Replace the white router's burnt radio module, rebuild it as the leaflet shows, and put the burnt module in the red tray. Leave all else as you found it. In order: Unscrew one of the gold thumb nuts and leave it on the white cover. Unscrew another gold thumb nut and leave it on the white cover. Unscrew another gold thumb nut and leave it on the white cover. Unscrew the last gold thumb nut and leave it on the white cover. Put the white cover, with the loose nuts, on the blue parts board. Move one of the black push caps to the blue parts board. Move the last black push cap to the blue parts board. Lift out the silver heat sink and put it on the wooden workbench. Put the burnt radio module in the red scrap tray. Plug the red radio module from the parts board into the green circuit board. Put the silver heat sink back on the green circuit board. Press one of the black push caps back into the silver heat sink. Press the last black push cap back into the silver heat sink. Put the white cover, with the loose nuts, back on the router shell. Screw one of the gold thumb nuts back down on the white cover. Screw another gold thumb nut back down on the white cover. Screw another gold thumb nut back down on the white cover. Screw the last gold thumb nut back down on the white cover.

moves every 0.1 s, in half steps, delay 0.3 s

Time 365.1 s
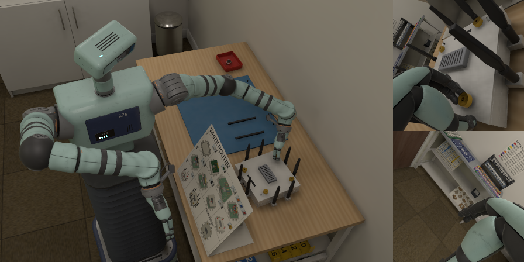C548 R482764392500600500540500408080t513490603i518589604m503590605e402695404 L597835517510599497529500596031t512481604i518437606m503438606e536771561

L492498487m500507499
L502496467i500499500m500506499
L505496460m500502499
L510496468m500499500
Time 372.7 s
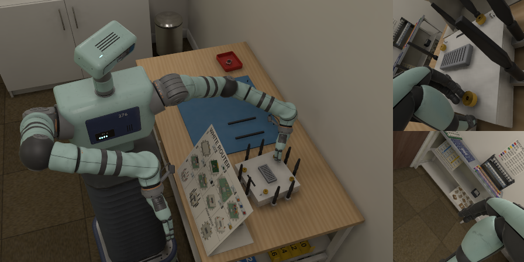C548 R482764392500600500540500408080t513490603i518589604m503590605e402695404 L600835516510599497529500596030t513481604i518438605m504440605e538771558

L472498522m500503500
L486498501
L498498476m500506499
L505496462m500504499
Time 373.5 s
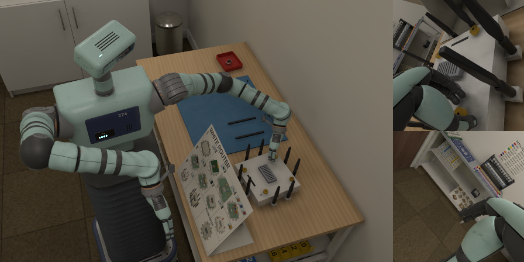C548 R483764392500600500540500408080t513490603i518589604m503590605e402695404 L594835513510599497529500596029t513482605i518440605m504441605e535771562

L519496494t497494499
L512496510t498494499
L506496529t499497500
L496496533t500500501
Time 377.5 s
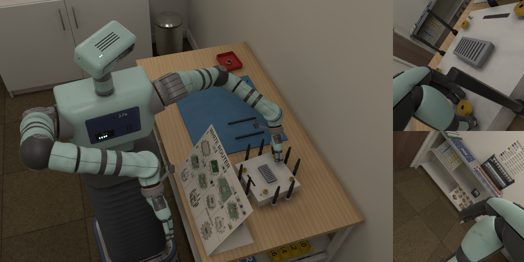C548 R482764392500600500540500408080t513490603i518589604m503590605e402695404 L596835514510599502474500597030t513482605i518440605m503440605e529767570

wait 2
Lt500497500i500502500m500502500
Lt500495500i500505500m500505500
Lt500495500
Lt500495500i500505500m500505500
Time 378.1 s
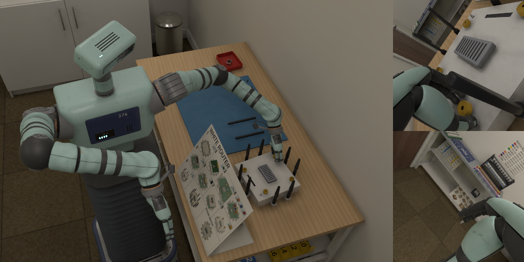C548 R482764392500600500540500408080t513490603i518589604m503590605e402695404 L597835514510599503474500597029t513481605i518440605m503440605e529767570

Lt500496500i500505500m500505500
Lt500496500i500505500m500505500
Lt500501500i500505500m500505500
Lt500498499i500502499m500500499
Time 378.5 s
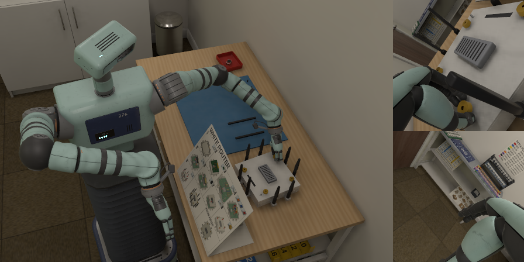C548 R482764392500600500540500408080t513490603i518589604m503590605e402695404 L597835514510599503474500597017t513476605i518446605m503446605e529767570

Lt501492498i500504499m500501499
Lt501487497i499506498m500502499
L496496503500502500500t501486496i499507498m500503499
L498496502500516500500i499508497m500504498
L498496502500530500500m501505498
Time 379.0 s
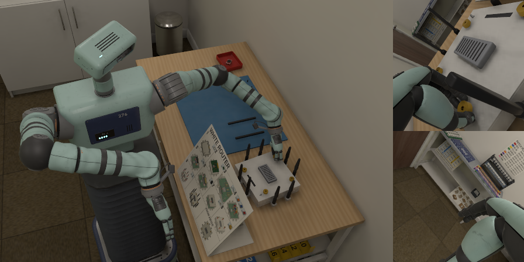C548 R482764392500600500540500408080t513490603i518589604m503590605e402695404 L596835514510599503475500597014t513474604i518448605m503448605e529767570

L498496500500536500500i500509497
L498496500500536500500
L498496500500536500500
L496496501500536500500
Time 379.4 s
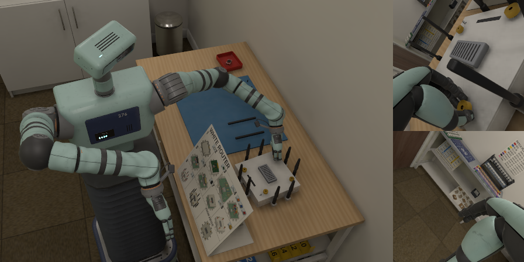C548 R482764392500600500540500408080t513490603i518589604m503590605e402695404 L597836515510600501493500600013t513474604i518448605m503448605e531769567

L496496503500536498500
L498496502500536498500
L498496502502536500500
L498496500502536500500
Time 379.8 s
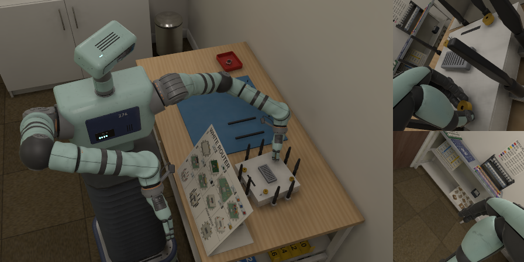C548 R483764392500600500540500408080t513490603i518589604m503590605e402695404 L597836515510599497520500598013t513474604i518449605m504448605e535771562

L498496500500536500500
L498496502500536500500
L498496502500536500500
L496496501502536500500
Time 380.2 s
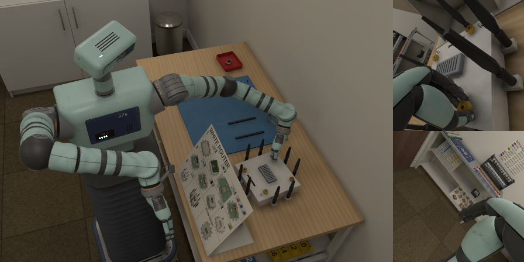C548 R482764392500600500540500408080t513490603i518589604m503590605e402695404 L597836515509599495547500588013t514474604i518449605m504448605e539771556

L498496500502536500500
L498496500500534500500
L498496500500520500500t497488497i499507498
hold
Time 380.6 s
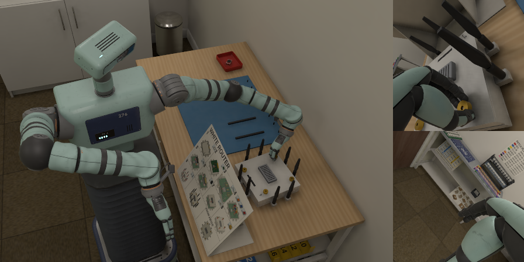C548 R482764392500600500540500408080t513490603i518589604m503590605e402695404 L597836515507599493569500572012t515474604i518449605m504448605e544771548

hold
hold
L498496500t497491497i499506498m500503499
Lt499497499i500502499m500501499
Lt500501500i500499500m500499500
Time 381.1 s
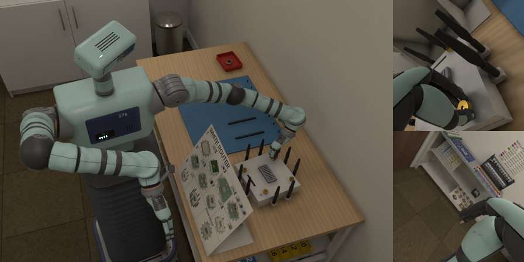C548 R482764392500600500540500408080t513490603i518589604m503590605e402695404 L597835515507599492575500566013t515473605i518449605m504448605e546771545

Lt500501500i500499500m500499500
Lt500502500i500498500m500498500
L496496501500502500500t500502500i500498500m500497500
Lt499506500i500494500m500494500
Lt498508500i500492500m500493500
Lm500494500
hold
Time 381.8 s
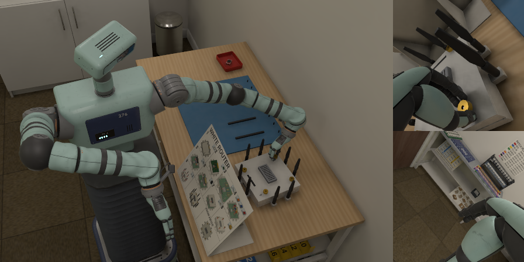C548 R483764392500600500540500408080t513490603i518589604m503590605e402695404 L597835515506600492576500565021t515477605i518445605m504444605e546771545

Lt499501500
hold
hold
hold
L496480501
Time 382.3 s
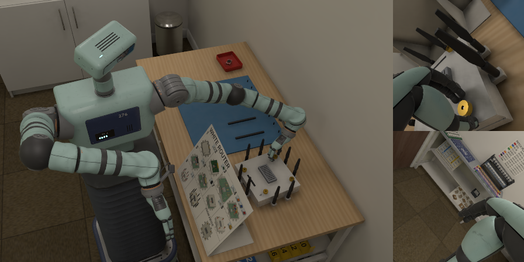C548 R482764392500600500540500408080t513490603i518589604m503590605e402695404 L597835515506600492576500565033t513484605i518438605m504438605e546771545

L495464497500498500500
L490460479500488500500e495478527
L482468461500478500500e490482532
L476480446500472500500
L471490434500466500500
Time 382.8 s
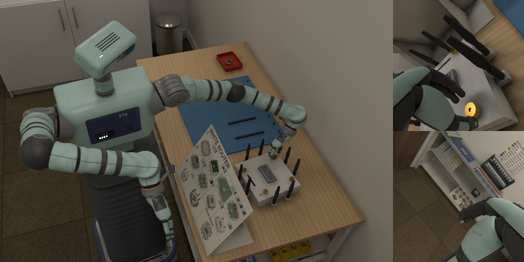C548 R483764392500600500540500408080t513490603i518589604m503590605e402695404 L596830513507600493573500568033t513484605i518438605m504438605e545768549

L471496430498462500500
L473496430498462502500
L472496428498462502500
L470496428498462500500
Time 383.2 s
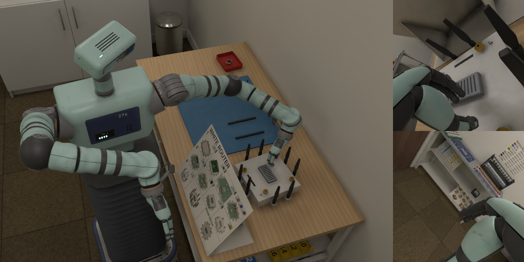C548 R482764392500600500540500408080t513490603i518589604m503590605e402695404 L591828500509600496554499584033t513484605i518438605m504438605e542767555

L470496428498462500500
L472496428498464500500
L473496430498464500500
L474496436498466500500
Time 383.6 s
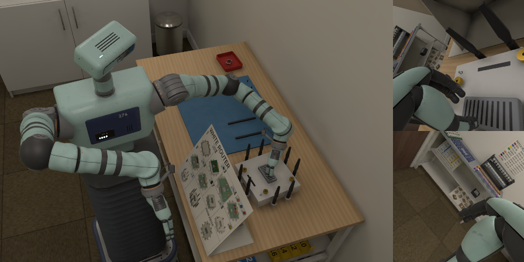C548 R482764392500600500540500408080t513490603i518589604m503590605e402695404 L585828482508600499525499597033t513484605i518438605m504438605e541768556

L481496453500474500500
L486496470500484500500
L491498485498492500500
hold
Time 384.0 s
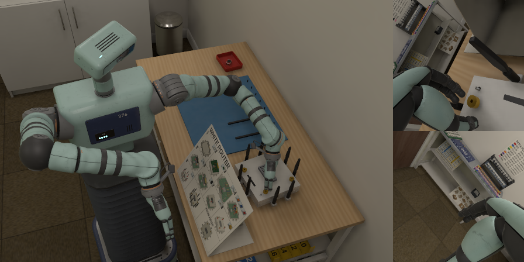C548 R482764392500600500540500408080t513490603i518589604m503590605e402695404 L580828470508600501503499600033t513484605i518438605m504438605e543766553

hold
hold
L498510502500500498500
L500524500
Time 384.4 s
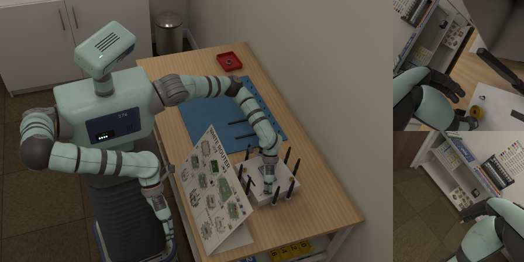C548 R482764392500600500540500408080t513490603i518589604m503590605e402695404 L580828468508600500501500600033t513484605i518438605m504438605e544767553

L500530500
L498528500
L496514501
hold
